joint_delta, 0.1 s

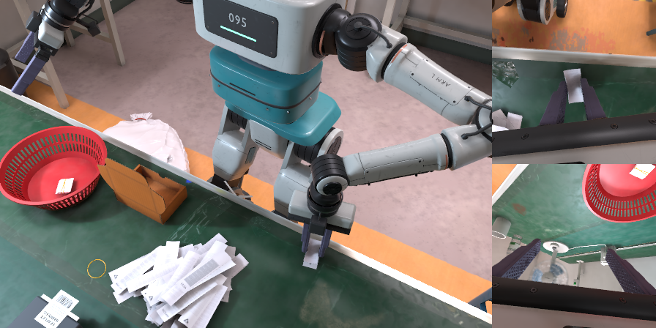R joints 103 83 -92 133 -127 93 -98, 457 -439 273, 58 -43 -70, 59 81 -1, 128. L joints 64 82 -87 130 -108 75 -111, 308 336 33, 0 0 -100, -32 95 0, 27. Torso joints 329. Base. Camera 797 526 881, -53 -41 -74, -61 79 -1

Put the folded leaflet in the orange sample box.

L522512524516534532494499 B500500500
